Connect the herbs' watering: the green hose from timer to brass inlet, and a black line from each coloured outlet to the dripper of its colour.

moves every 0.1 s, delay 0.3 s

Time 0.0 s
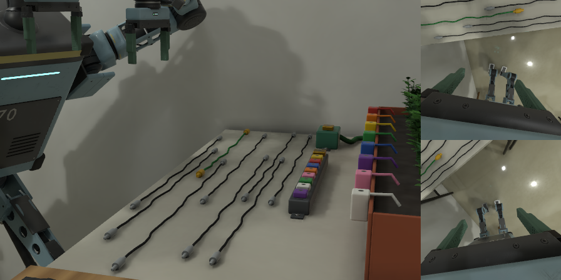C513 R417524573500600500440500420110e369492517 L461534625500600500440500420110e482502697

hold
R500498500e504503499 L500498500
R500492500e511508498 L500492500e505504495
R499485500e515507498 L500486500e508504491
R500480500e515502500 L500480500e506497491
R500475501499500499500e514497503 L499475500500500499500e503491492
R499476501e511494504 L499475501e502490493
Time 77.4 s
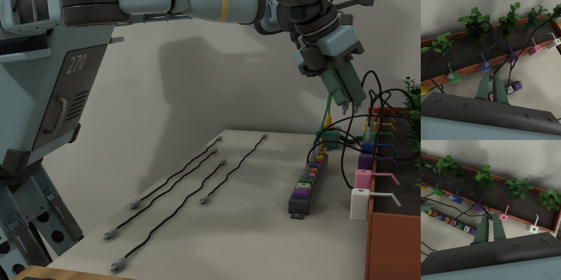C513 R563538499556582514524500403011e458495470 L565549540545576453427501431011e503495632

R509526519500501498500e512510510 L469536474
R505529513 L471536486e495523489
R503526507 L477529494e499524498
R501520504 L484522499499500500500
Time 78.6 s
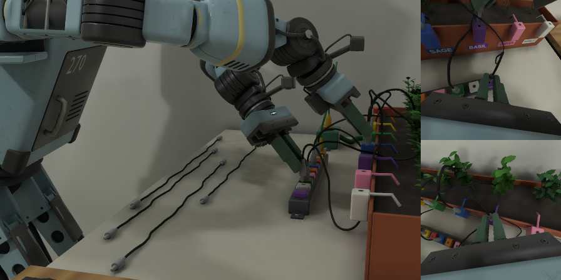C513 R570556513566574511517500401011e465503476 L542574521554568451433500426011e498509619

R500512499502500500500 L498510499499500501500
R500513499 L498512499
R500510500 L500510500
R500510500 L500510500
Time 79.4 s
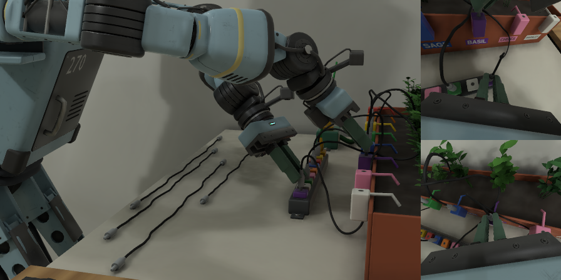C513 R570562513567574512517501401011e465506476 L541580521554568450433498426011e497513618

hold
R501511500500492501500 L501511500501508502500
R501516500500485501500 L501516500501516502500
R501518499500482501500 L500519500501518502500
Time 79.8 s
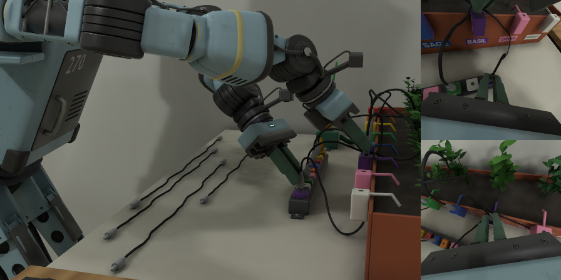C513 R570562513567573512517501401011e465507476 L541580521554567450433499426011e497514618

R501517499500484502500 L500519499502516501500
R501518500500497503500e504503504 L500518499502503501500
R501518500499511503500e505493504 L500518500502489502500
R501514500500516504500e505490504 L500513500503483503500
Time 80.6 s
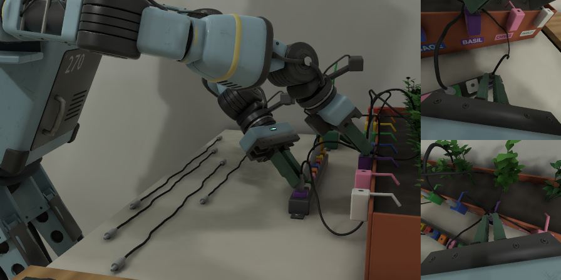C513 R570563513568572515520501402011e465506476 L542582521553566447430499429011e497516619

hold
hold
hold
hold
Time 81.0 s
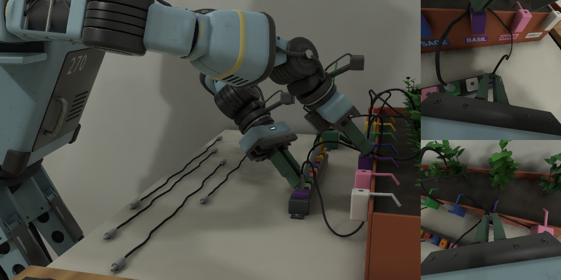C513 R571563513566574512517501401011e465505476 L542582521553568450433498426011e497516619

R500505500500492500500 L499498501500500500511
R500511500500485500500
R500515499500482500500
R501518499500484501500
R501519500499497502500e503505504
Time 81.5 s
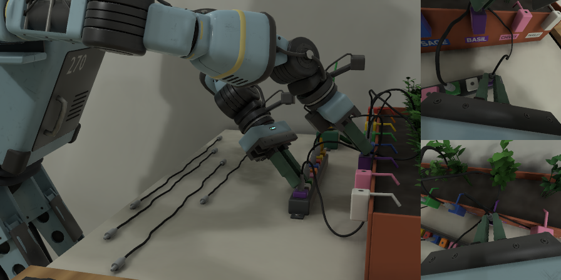C513 R571563513565574518525502403011e464506476 L541581521553568450433498426022e497515619

R501521500498511503500e505493505
R500521500499517504500
R500520500500517504500
R500515500500511504500
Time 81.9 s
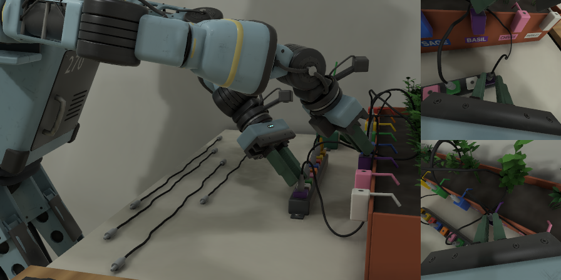C513 R570563513565572526536501407011e464506476 L541581521553568450433498426022e497515619

R500509500
R500504500 L502501499
R499500500
R499499500
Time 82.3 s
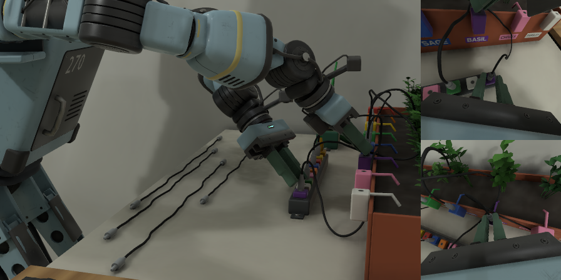C513 R571563513568572513517501402011e465504476 L541581521553568450433498426022e497515619

hold
hold
hold
hold
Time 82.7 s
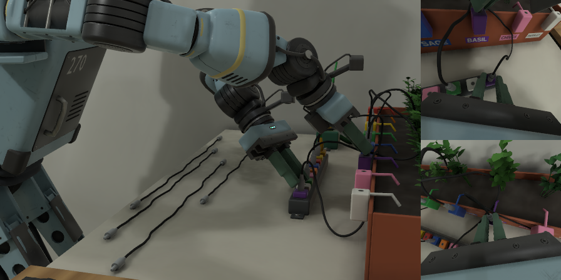C513 R571563513567573513517501401011e465504477 L542581521553568450433498426022e497515619

hold
L499501500
hold
L499501500
hold
hold
R499499500500500501513 L500501500500500500503
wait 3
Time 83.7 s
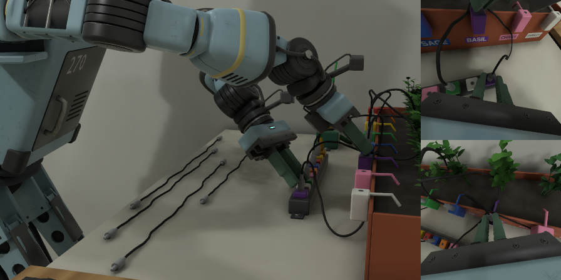C513 R571563513566574513517502401016e465503477 L541581521553568450433498426025e497515619

R499501500 L499499501
R496495499 L496493505
R491488499e494489494 L494485511
R483481502500499501500 L491479522501501501500
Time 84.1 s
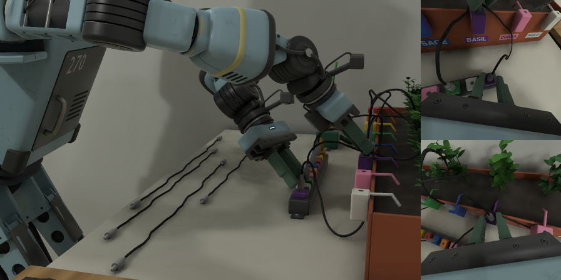C513 R570563513566574513517502401024e465503477 L541581521553568450433498426025e497515619

R476476504499498503500 L489476533503503504500
R471479507497493510500 L489477545508508509500
R468484509496488517500 L489480555514513513500
R467489511494485520500 L490483561517515515500
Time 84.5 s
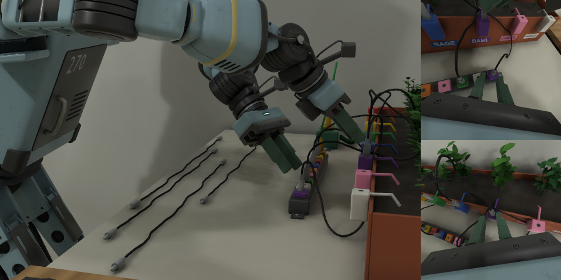C513 R563555514564575513518501402024e461498472 L538573530551570450431498427025e503507630

R467493512493484520500 L491486562518516514500e504473542
R466496513492485519500 L492489563518515513500e502482538
R466498513491485519500 L494492564518515512500e500488536
R465501514490485519500 L496494566518515511500e498490534
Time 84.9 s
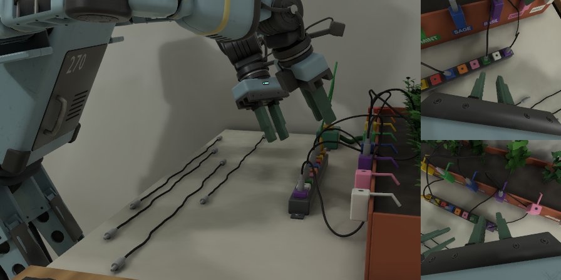C513 R549550518539591516537501407024e460492473 L534565556526588461418499443025e507493650

R466502514489485518500 L498494567519514509500e497491530
R466506513488485517500 L498498567519513508500e496492527
R466508512487485516500 L499499567519513507500e496493523
R468509512486486515500 L501499567519513506500e495491521
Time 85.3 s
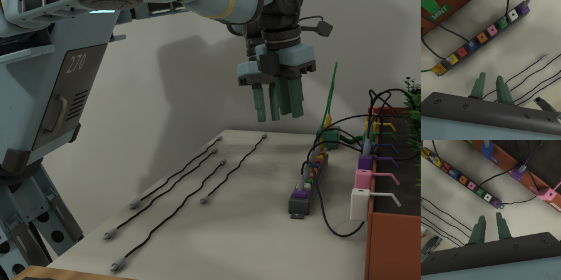C513 R534549524510599508557501418024e464487478 L532562584506598483408500462025e506488665

R468512512485486515500e516495523 L501502568519513506500e495493520
R470513511485486514500e517496525 L502503568520514504500e494494520
R472514511484485513500 L504503568520514503500e494494518
R473518509483485512500 L504507568521514502500e495496515
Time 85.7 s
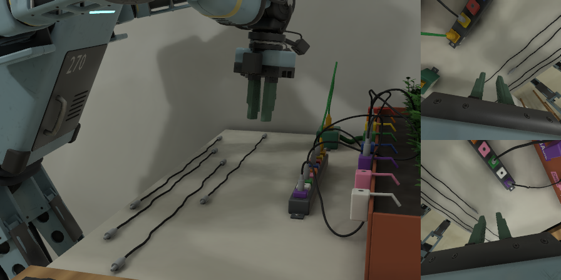C513 R519554529487598486573500432024e470485486 L532562613497599511402499480025e504485676

R475518508483486511500 L506508567522514501500
R477521507482486510500 L506513566523515500500e496508517
R481522506482486509500 L508515565524516498500e497513517
R482527505482487508500 L508521563524516496500e498520516
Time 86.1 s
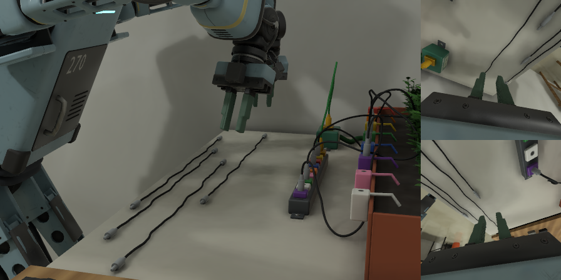C513 R507561533476588458587500450024e478486498 L534565643500591541400500502025e501483684

R484532503484488506500 L508525557522515496500e498524516
R488534502490492503500 L506529545515510497500e497529517
R490534501496497502500 L504533533507505498500e496533516
R494526500 L503528519503502499500e496528512
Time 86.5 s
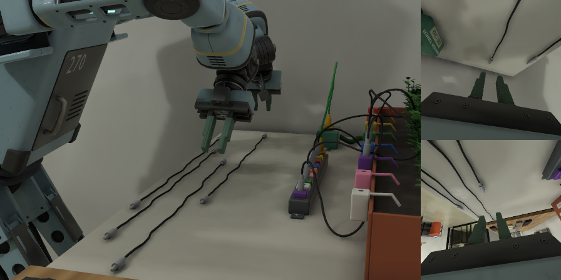C513 R499573536478570432595500469024e485493514 L538573670517572567403500525025e500491691

R498518499 L501520509e498519505
R499510499 L500512503
R500503499
L500501500
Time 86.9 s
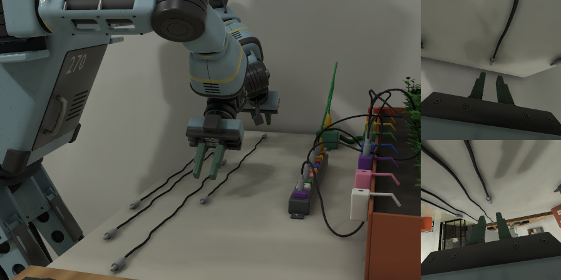C513 R497585536478567429596501471024e486501518 L539585680521567571404499529025e499503696

hold
hold
hold
hold
hold
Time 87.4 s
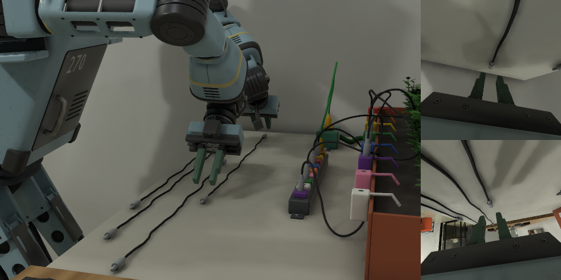C513 R497585536478567429596500471024e486502518 L539586680521567571404500529025e499503696

hold
R501508498500499500500 L503507504
R502515496499498499500 L505514507500499500500e499512502
R501517497 L504517505e499516501
R501514499 L502514502e498514502
R500511500 L500511500e499509500
R499509500 L500509500
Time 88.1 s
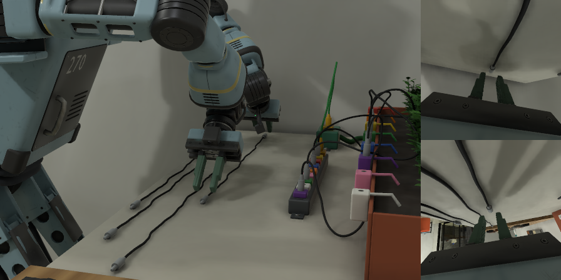C513 R497591534480566428596500473024e487505518 L541591682521567572404499528025e498508697

R500505500
hold
L500503500499500500500
hold
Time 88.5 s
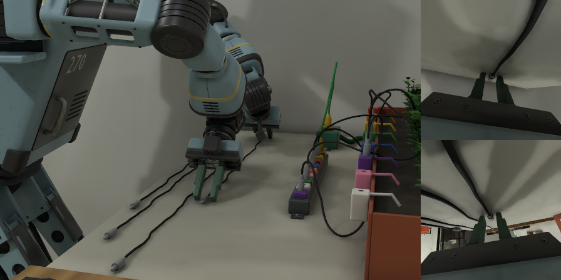C513 R497594534480566428596499473024e487508519 L541594682521567572404500528025e498510696

R500502500501500500476 L500503500499500500475
hold
hold
hold
hold
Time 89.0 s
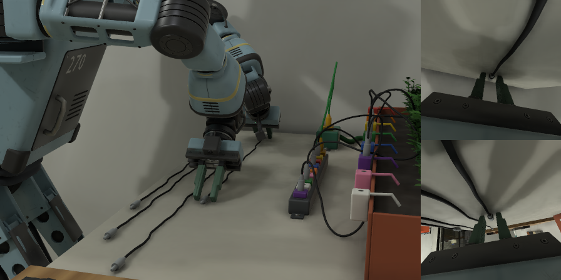C513 R497594534480567428596499473023e487508519 L540594682521567572404500528012e498510696

hold
R501501500 L502501499
R501496501 L502494497
R502488502 L501484495
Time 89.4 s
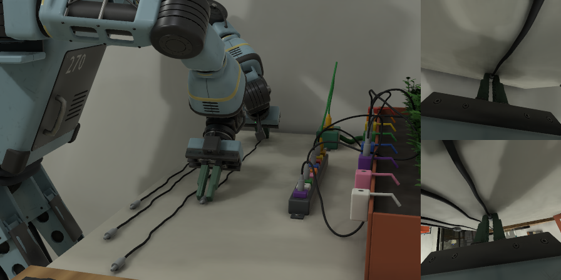C513 R497594534480567428596499473009e487508519 L540594682521567572404500528009e498510696

R504477504 L499469492
R505469506 L499459490
R508463507e499475501 L500450486500499501500e500473501
R511459506e499472500 L501446484498498501500e499471499
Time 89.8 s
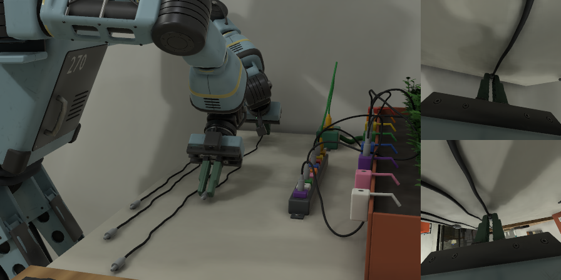C513 R498589535480567428596500473008e487504518 L541587680521567571404501528008e498507698

R515458505502502500500e497474497 L503444481495496502500e498472500
R518460504505505499500e496476494 L504446480491493503500e497475499
R524461503508507497500 L507446478487490503500e497470496
R528464502511510496500 L510450476483487503500e498469492
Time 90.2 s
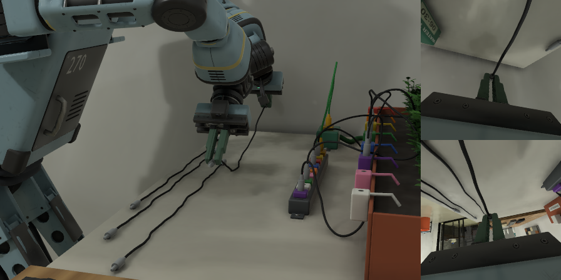C513 R503571538479568430596500472008e486493518 L541563673518570569403500525008e497495698

R533466499514513494500 L516453472479485502500e499470488
R538470497516515493500 L521457470477484501500e499477487
R543474496516516491500 L528462469476483499500e502486485
R543482495515516490500 L532472471476483498500
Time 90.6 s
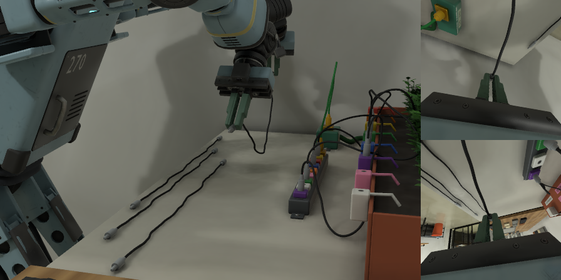C513 R515555539474580445591500458008e483484513 L545541662503586551400500507008e496482695

R545482495515516488500 L538475472476483496500
R542490495515516487500 L539485474476483495500
R540492496514516486500 L541489475477483492500
R537494498513516486500 L541493478477482491500
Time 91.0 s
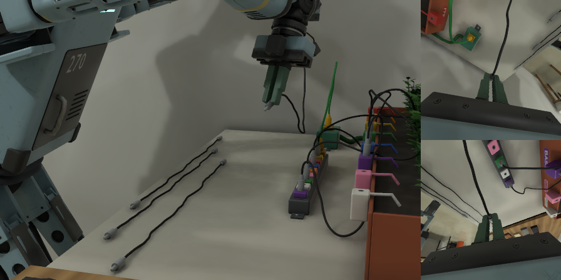C513 R534545537477593473577500436008e482484510 L559526649497599516402500480008e499479687

R533497500512516485500 L539498480478482490500
R531498501511516484500e495500488 L537500482478482488500
R528501503510516483500 L531502484479482486500
R524502506509516483500 L526504487480482485500
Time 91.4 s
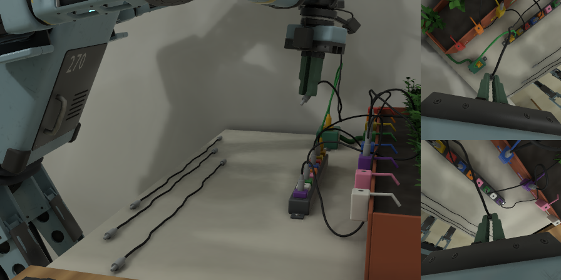C513 R550541535494600496559500419008e482486508 L577522639509598481411500455008e502483681

R521504509508517482500 L522506488482483484500e491514530
R519507512507518481500 L519512489484484485500e490513527
R515511516506518479500 L513518490489490489500e496516516
R511513519505518478500 L509524491495496495500e499514504
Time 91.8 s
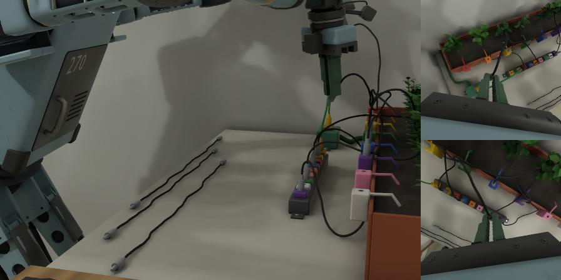C513 R561542538521597508537499407008e480486501 L589523632537583459426500433008e500489690

R505518521504518479500e498500496 L507531492
R500520521503516481500e502509500 L506532492500499499500
R492529523502513485500e506516505 L507539490
R485536525501509489500 L510541487
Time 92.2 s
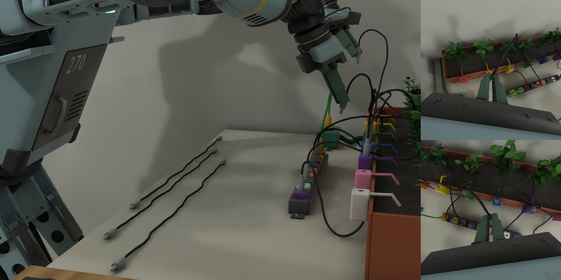C513 R566548546553585504510498401008e477486497 L594532628549574455433500426008e500495692

R479543523500505494500 L511540487
R479539516 L511528488
R481533511 L509518489
R486524506e502512503 L506511492
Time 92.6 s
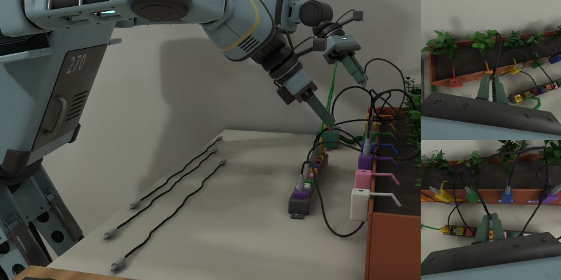C513 R560563556567574497496499400008e480494500 L598550623549574455433500426008e503504686

R492513502 L504505496
R497505501
R499502500 L501501499
hold
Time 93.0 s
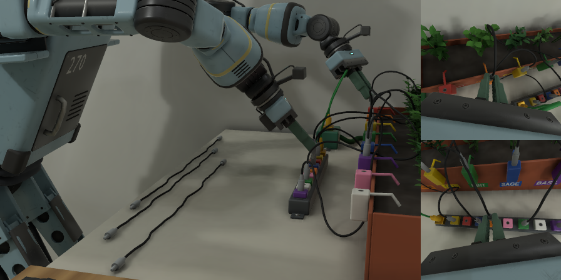C513 R554574559567574497496500400008e481500501 L601555619550574455433500426008e505508680

hold
hold
R501505500 L500505500
R501510500 L501511499
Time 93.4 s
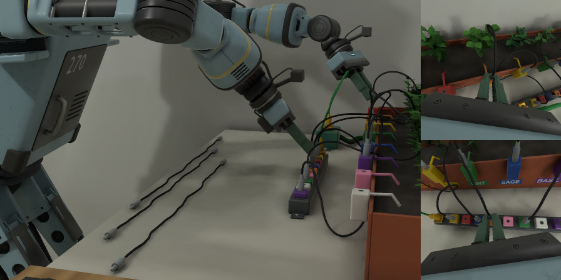C513 R554575559567574497496500400008e481501501 L601556619550574455433500426008e505508679

R500512500 L501513498
R500511500 L501510499
R500510500 L500510500
R500510500 L500511500
